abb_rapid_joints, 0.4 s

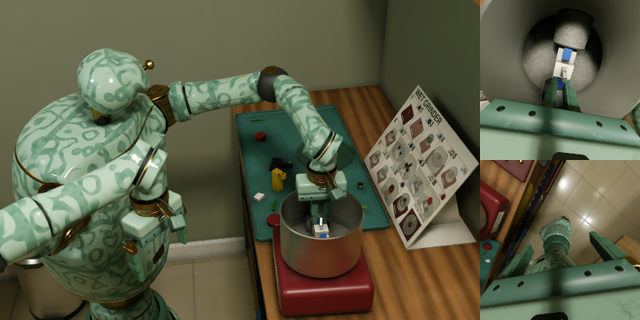R joints 162 55 -122 132 163 -105 116, 312 -229 328, 1 0 -100, -29 -96 0, 110. L joints 108 26 -99 84 133 -104 23, 538 124 185, -1 -1 -100, -92 -40 1, 12. Torso joints 319. Base. Camera 767 -914 1091, -31 76 -57, 94 34 -6
T_ROB_R: MoveAbsJ [161.9,54.9,-121.8,131.8,163.1,-105.0,115.7], vmax, fine, tool0;
T_ROB_R: g_MoveTo 110.0;
T_ROB_L: MoveAbsJ [108.1,25.8,-99.4,83.6,133.2,-103.9,22.6], vmax, fine, tool0;
T_ROB_L: g_MoveTo 12.1;
Set_torso [319.3];
Set_base [0.0,0.0,0.0];

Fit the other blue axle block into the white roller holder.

T_ROB_R: MoveAbsJ [161.7,54.8,-121.8,131.7,163.0,-105.0,115.7], vmax, fine, tool0;
T_ROB_L: MoveAbsJ [107.1,25.7,-99.4,83.5,132.0,-103.1,22.2], vmax, fine, tool0;
T_ROB_L: g_MoveTo 6.1;
